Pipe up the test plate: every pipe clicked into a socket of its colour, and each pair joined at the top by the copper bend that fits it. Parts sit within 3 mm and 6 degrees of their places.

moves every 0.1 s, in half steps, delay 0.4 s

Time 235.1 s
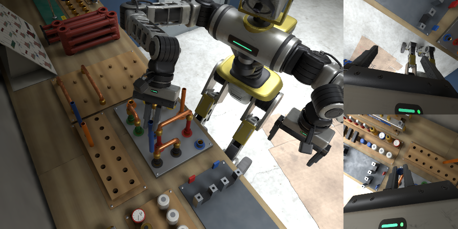C554 R501656351485587452405500530014e478629438 L594667340500600500425500566110e661639342

R591512555
R585522552
R575534548
R551548534
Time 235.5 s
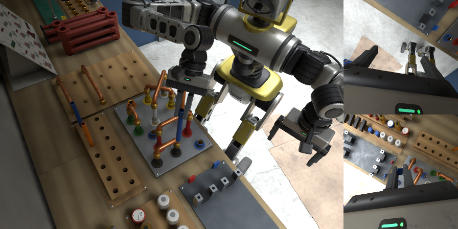C554 R521655361485586452405500530014e480626437 L594667340500600500425500566110e661639342

R527560519
R511566506
R502564500
R500548500
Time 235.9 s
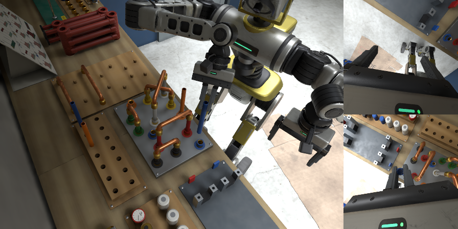C554 R537662371485586452405500530014e484625433 L594667340500600500425500566110e661639342

R498530500
R500514500
hold
hold
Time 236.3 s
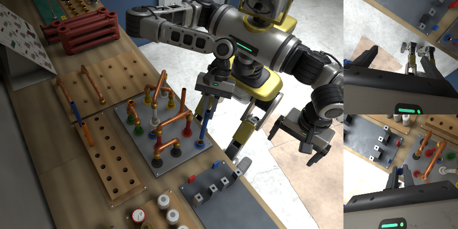C554 R538675371485587452405500530014e483632431 L594667340500600500425500566110e661639342

R500498500
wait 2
R498508500
R498516500
R500524500
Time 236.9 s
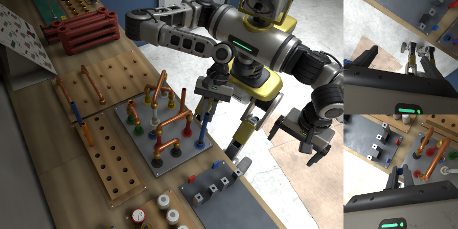C554 R538677371485587452405500530014e483633431 L594667340500600500425500566110e661639342

R500528502
R500530500
R500530500e498508500
R500530500
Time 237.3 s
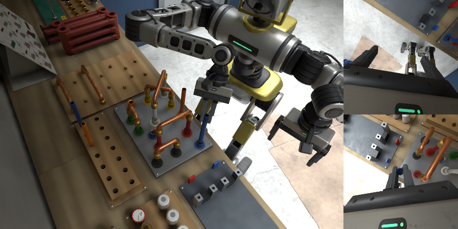C554 R538679371485587452405500530014e482633431 L594667340500600500425500566110e661639342

R500528500
R500532500
R498540500
R498542500
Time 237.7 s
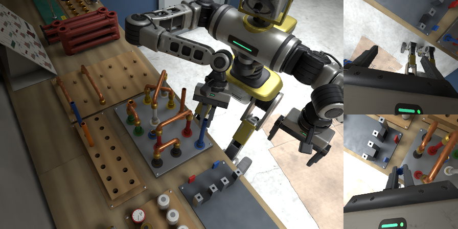C554 R538685371485587452405500530014e482636431 L594667340500600500425500566110e661639342

R498538500
R498526500
R498514500
R498502500
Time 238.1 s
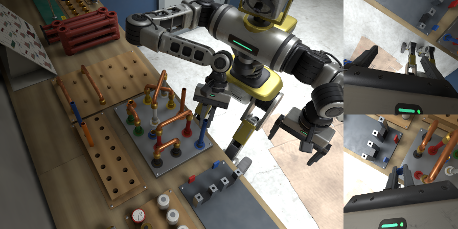C554 R538685372485586451405500530014e482637430 L594666340500600500425500566110e661639342

R500494500
R500492500
hold
hold
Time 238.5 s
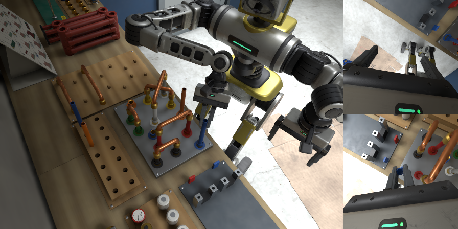C554 R538685371485586452405500530014e482637431 L594667340500600500425500566110e661639342

hold
R500496502502500500522
R500498502
hold
R500498500
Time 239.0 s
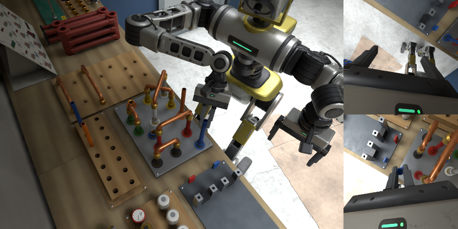C554 R538685371485586452405500530014e482637431 L594666340500600500425500566110e661639342

R500476500
R500450500
R500428500
R496422501
